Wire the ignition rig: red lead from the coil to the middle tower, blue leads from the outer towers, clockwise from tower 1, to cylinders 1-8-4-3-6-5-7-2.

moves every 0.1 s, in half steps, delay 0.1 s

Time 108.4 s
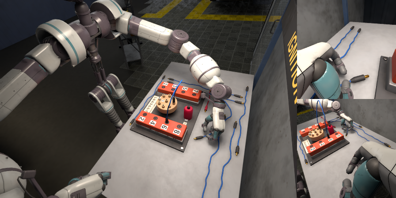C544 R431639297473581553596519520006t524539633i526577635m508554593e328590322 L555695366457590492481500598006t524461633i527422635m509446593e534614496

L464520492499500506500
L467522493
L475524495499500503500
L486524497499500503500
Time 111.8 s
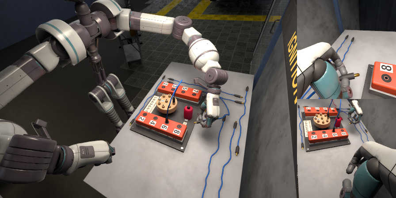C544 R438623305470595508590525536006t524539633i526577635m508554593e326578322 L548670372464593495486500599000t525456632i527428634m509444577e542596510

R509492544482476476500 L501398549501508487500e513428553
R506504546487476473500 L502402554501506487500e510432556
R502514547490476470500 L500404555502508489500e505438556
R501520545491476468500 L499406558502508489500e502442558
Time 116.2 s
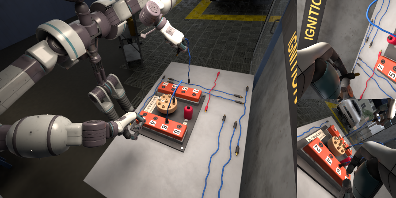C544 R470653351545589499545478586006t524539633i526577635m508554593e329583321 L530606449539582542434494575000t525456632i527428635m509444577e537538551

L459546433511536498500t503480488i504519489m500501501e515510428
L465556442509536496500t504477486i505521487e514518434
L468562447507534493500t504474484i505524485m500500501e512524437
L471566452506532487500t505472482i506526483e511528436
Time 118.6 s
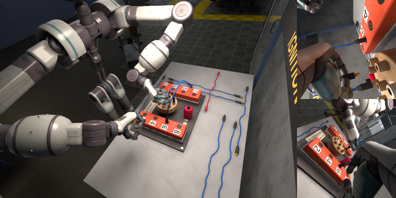C544 R470653351546589499545478586006t524539633i526577635m508554593e329583321 L511656408594534498499509600000t525456633i528428635m509444577e540573486

hold
hold
hold
hold
L500508500499500503500e503514512
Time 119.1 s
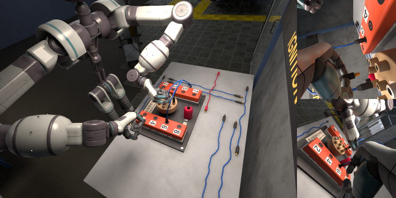C544 R470653351546589499545478586006t524539633i526577635m508554593e329583321 L511656408594534498499509600000t526457632i528428635m509444577e539573486

L500516500502500506500e505526523
L500522500503500508500e507534526
L502524499502500506500e506536524
L502524499e504538521
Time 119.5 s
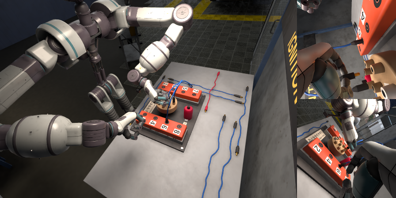C544 R470653351545589499545478586006t524539633i526577635m508554593e329583321 L511660408593538499498508600000t526457632i528428635m509444577e540578490

L500520500e503534519
L497514499e502532518
L498510501e502528518
Le502516513
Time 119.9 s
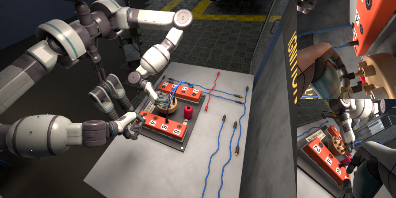C544 R470653351546589499545478586006t524539633i526577635m508554593e329583321 L511663408592538499498508600000t525456632i528428635m509444577e541585493

L501504502t503484491i502514492m500500501
Lt504481490i503517490
R500500500 Lt504478487i504520488
Lt505474484i505523485
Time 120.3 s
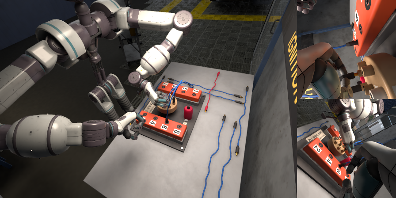C544 R470653351546589499545478586006t524539633i526577635m508554593e329583321 L511663408592538499498508600000t526456632i527428635m509444578e541587495

L502506499498502501500t505472482i506526483e503512508
L501510502497502499500e501526516
L501512504496500501500t506471482i506527483e501534521
L502510503494500499500e497534521
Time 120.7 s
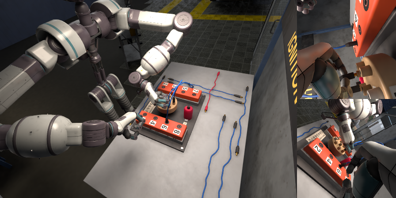C544 R470653351546589499545478586006t524539633i526577635m508554593e329582321 L511664408592539497499510599000t525456632i527428635m509444578e541591498

L502514503494500499500e497536521
L502516503e497536521
L502520503e496536519
L502524503t504472483i506528481e496536519
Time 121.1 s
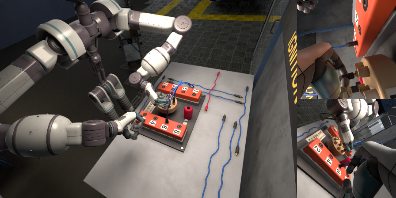C544 R470653351546589499545478586006t524539633i526577635m508554593e329583321 L511665408592538496498514599000t524455632i527427635m509444578e541596501

L502526503e495536518
L503530505e495536518
L506530506e495536518
L505528508e495532518
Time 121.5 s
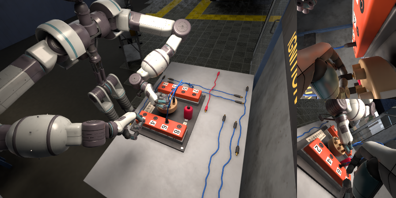C544 R470653351545589499545478586006t524539633i526577635m508554593e329583321 L510667408592539496498514599000t519454632i527427636m509444578e540602505

L504522509e496522512
hold
hold
hold
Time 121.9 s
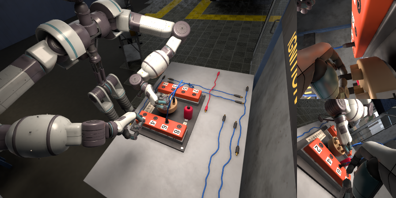C544 R470653351546589499545478586006t524539633i526577635m508554593e329583321 L510668408592539496498514599000t518454631i527426636m509444578e540606507

L504508507
L504498507
L504496507
hold
hold
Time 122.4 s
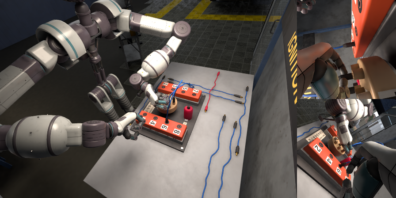C544 R470653351545589499545478586006t524539633i526577635m508554593e329582321 L511667408592539496498513599000t520454632i527427636m509444578e540606508

hold
L499500503
hold
hold
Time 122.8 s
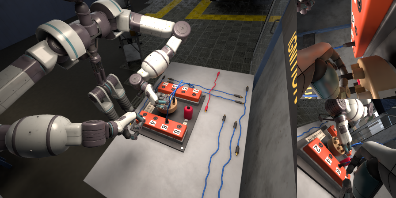C544 R470653351546589499545478586006t524539633i526577635m508554593e329582321 L511667408592538497498513599000t521454632i528427636m509444578e540606507

hold
L500500500
hold
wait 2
L500500500
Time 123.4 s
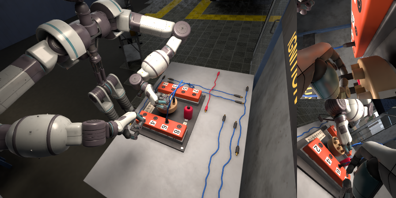C544 R470653351546589499545478586006t524539633i526577635m508554593e329582321 L511667408592538496498513599000t521455632i528427636m509444578e540606507

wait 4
L501500502t504484491i503517490
L502500503t500498499i500502499
L502500506t500501500i501500500
Li500499500
L503502505t500501500
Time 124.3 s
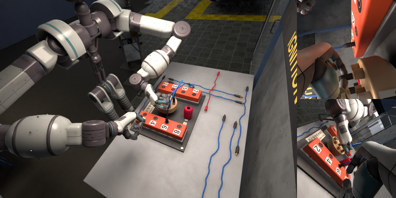C544 R470653351546589499545478586006t524539633i526577635m508554593e329582321 L511667408592538496499513599001t520456632i528425636m509444578e540606507

Lt500501500i500500499
Lt500505500i500498499
Li500497500
Li500498500
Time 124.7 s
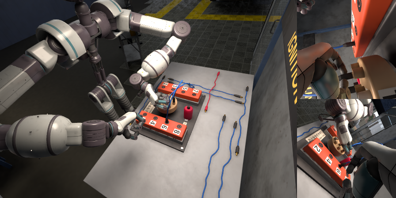C544 R470653351546589499545478586006t524539633i526577635m508554593e329582321 L511667408592538496499513599005t520458632i527423635m509444578e540606508

Lt500501500i500499500
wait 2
L496500501
L484494501i500501500
L473488503501500502500
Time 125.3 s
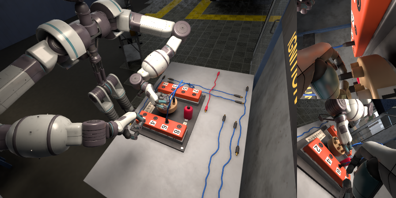C544 R470653351546589499545478586006t524539633i526577635m508554593e329582321 L511667408592538496499513599008t520460632i527421636m509444578e540606508

L469484504503502505500m500500501
L474484505507504510500t502500501m500501506e506484501
L485482510513508520500t503500501i499501500m500500507e513466520
L496482512519512526500m500500507e517450541
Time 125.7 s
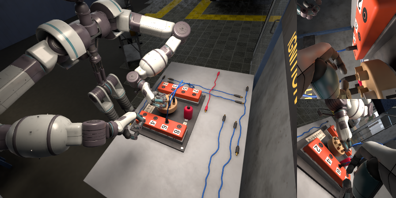C544 R470653351546589499545478586006t524539633i526577635m508554593e329582321 L505665409591542496500511599007t521460632i527422636m509445580e540606507

L501482516522512531500m500500507e519444552
L505482516524512530500t501500500m500501506e517438551
L504484514525510531500m500501506e515438545
L506484513525510531500e513438542
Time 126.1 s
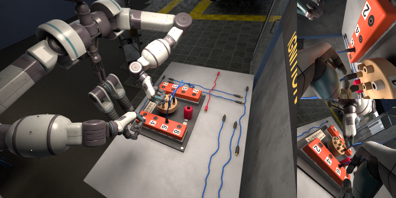C544 R470653351546589499545478586006t524539633i526577635m508554593e329582321 L504662412581559496507496600006t523461633i526423636m509445589e543595515

L507486515525510531500e510438541
L513490520524510530500e506442546
L518492524522512526500e503444553
L522498531519514526500e500450559
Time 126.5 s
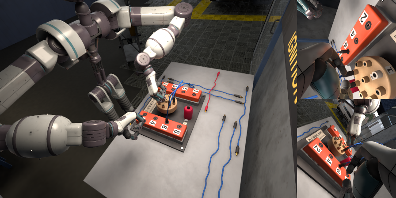C544 R470653351546589499545478586006t524539633i526577635m508554593e329582321 L505660416567574503517481597006t524461633i526423636m509446593e545582524

L528504536518516524500
L535508539515520523500
L541512545514522522500
L546516549514524522500
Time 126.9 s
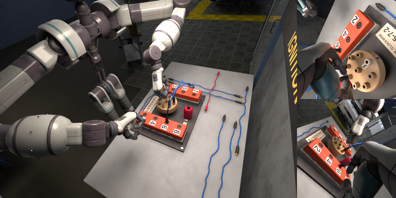C544 R470653351546589499545478586006t524539633i526577635m508554593e329582321 L509661423555584506533473590006t524461633i526423636m509446593e545573537

L548520552513528520500
L551522553511530517500e487468561
L552522554510530515500
L551522553511530514500
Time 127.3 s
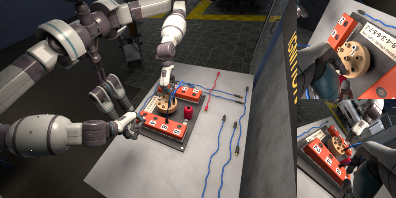C544 R470653351546589499545478586006t524539633i526577635m508554593e329582321 L518665433544590503554471579006t524461633i526423636m509446593e542567551

L549524554511530514500
L549526554510532512500
L550526556512534511500
L549526554511534510500
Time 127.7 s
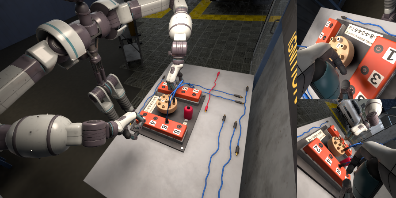C544 R470653351546589499545478586006t524539633i526577635m508554593e329582321 L528669444535594501572472563006t524461633i526423636m509446593e540566560

L548526552511534510500e496512512
L549526554512536507500e499510506
L548524552513536506500e500510500
L547528553513536506500e503514493
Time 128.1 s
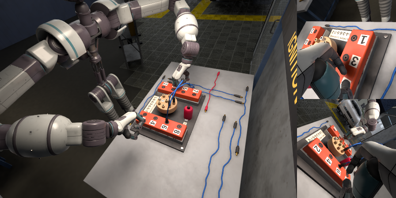C544 R470653351546589499545478586006t524539633i526577635m508554593e329583321 L539675457528596498589474538006t524461633i526423636m509446593e539570564

L548524552513536506500e502508489
L545530552514534503500e506510484
L543532544513530501500e507510481
L534538538513526501500e507514478
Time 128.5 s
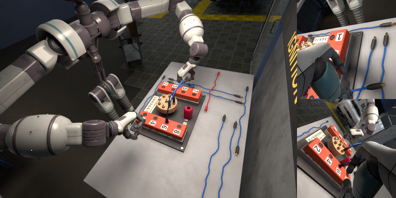C544 R470653351546589499545478586006t524539633i526577635m508554593e329582321 L547680466525597499596476516006t524461633i526423636m509446593e539571564

L525536527510520501500e506512480
L514532517506512498500
L505520508
hold
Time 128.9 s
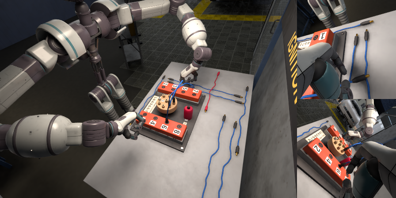C544 R470653351545589499545478586006t524539633i526577635m508554593e329583321 L552688473523597501597477500006t524461633i526423636m509446593e540574560

hold
hold
L500512507503500501500
L502524518
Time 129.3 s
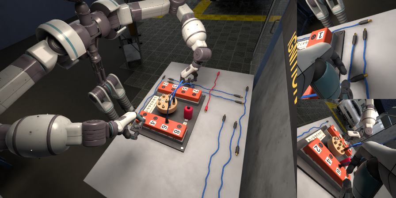C544 R470653351546589499545478586006t524539633i526577635m508554593e329582321 L553688473524597502597476500006t524461633i526423636m509446593e540574560

L503536522503500501500
L503536522503500501500
L503532512
L506526501502500499500e503508486
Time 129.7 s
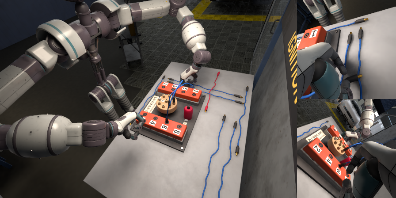C544 R470653351545589499545478586006t524539633i526577635m508554593e329582321 L553694477523597504597477499006t524461633i526423636m509446593e540578560

L506520494e505504482
L506514494
L501510497
hold
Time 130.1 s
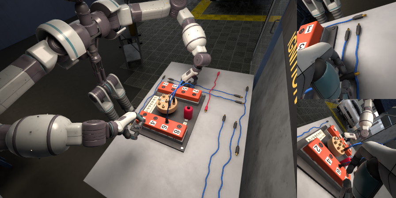C544 R470653351545589499545478586006t524539633i526577635m508554593e329583321 L554699477524597504597476499006t524461633i526423636m509446593e540579558

hold
hold
Li500501500
Lt500497500i500504500
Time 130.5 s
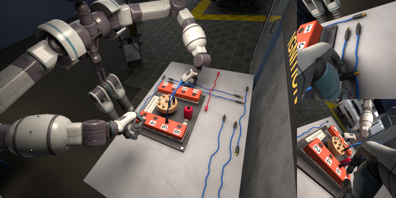C544 R470653351546589499545478586006t524539633i526577635m508554593e329582321 L554699476524597504597476499006t524461633i526423636m509446593e541579558

Lt501495500i501505500
Li501505500
Lt501495498i501506497m500500499
Lt502483491i503518490m500500497
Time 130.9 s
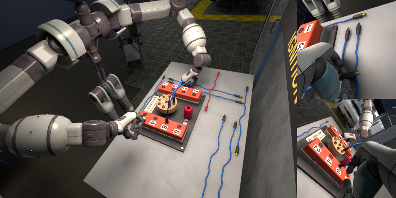C544 R470653351546589499545478586006t524539633i526577635m508554593e329582321 L554699476524597504597476499002t524458634i527426636m509446593e541579558

Lt504472483i506527482m500501496
Lt505471482i507528481m500500496
Lm500500496
Lt506472483m500500496
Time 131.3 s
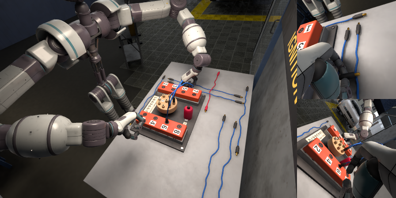C544 R470653351546589499545478586006t524539633i526577635m508554593e329582321 L554699476524597504597476499000t523456632i527428635m509446589e541579558

Lm500500496
Lm500500496
L500490500
L500476500i506528481m500500496
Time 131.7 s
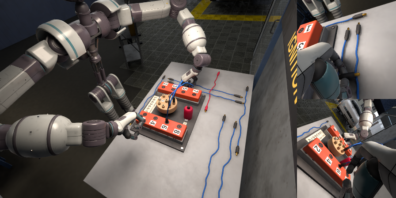C544 R470653351546589499545478586006t524539633i526577635m508554593e329582321 L554699476524597504597476499000t523456632i527427635m509446584e541579558

L491460501498496501500
L477452501494492502500
L459448503488486500500m500499498e482476557
L439446501481480500500e472476575
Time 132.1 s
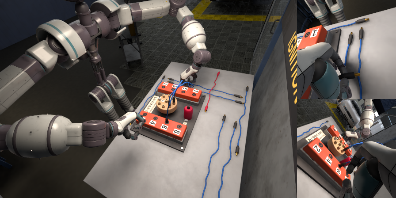C544 R470653351546589499545478586006t524539633i526577635m508554593e329582321 L552692476523597503597477502000t523455632i527427635m509446580e539577562

L429450501478476500500e465484585
L431452500476474499500e458490587
L438458497475474497500
L448464493476474496500
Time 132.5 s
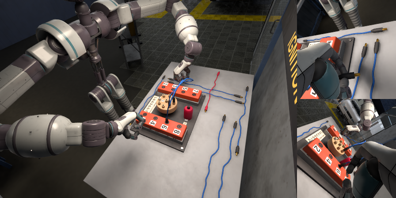C544 R470653351546589499545478586006t524539633i526577635m508554593e329582321 L539681476525597493595477521000t523455632i528427635m509445579e533573578

L459470491475474495500
L470472486475474495500
L477476484476474492500
L487482480477474491500
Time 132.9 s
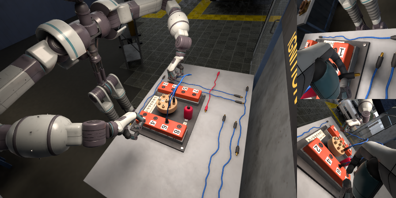C544 R470653351546589499545477586006t524539633i526577635m508554593e329583321 L530674474531593483588479543000t523455632i528427635m509445579e524573592

L493486478478472488500
L496486476478472488500
L495486477479474485500
L495488477480474484500
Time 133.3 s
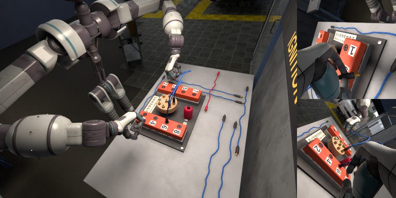C544 R470653351546589499545478586006t524539633i526577635m508554593e329583321 L529670469543587476576480562000t523455632i528427635m509445579e519574599

L495488474480474484500
L497488473480476484500
L501488473479478483500
L505490471476480482500
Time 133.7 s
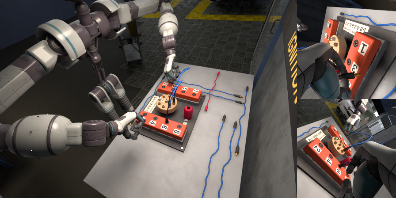C544 R470653351546589499545478586006t524539633i526577635m508554593e329583321 L528667463556579474560482578000t523455632i528427635m509445579e517578601

L510492467475484483500
L513494465472488482500
L518496462470494484500
L522498460466498484500
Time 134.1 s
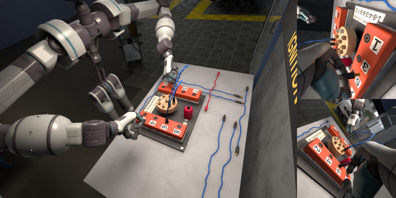C544 R470653351546589499545478586006t524539633i526577635m508554593e329582321 L530665456568567469549490587000t523455631i528427635m509445579e516587602

L528500458464498485500e490554499
L527502461465500487500e490558495
L525502462468502487500e488560496
L521504470472502490500e482564495
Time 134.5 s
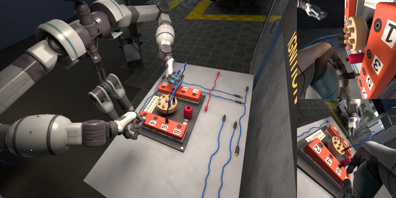C544 R470653351546589499545478586006t524539633i526577635m508554593e329582321 L536663447574552456547507588000t523455631i528427635m509445579e514597601

L515502479478500493500
L508502490
hold
hold
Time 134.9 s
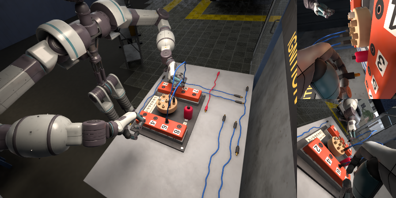C544 R470653351546589499545478586006t524539633i526577635m508554593e329582321 L539663442576541449548518586000t522455631i528427635m509445579e511607601

hold
L499508496498500501500
L499516491499502503500
L498524489501502504500
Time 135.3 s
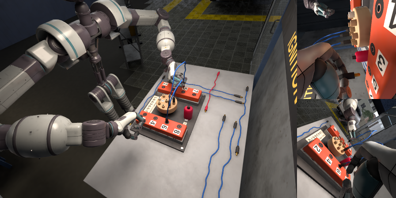C544 R470653351546589499545478586006t524539633i526577635m508554593e329582321 L539663442576541449548518586000t522455631i528427635m509445579e511608600

L499526491501500504500
L499526496
L500524500
L498518501
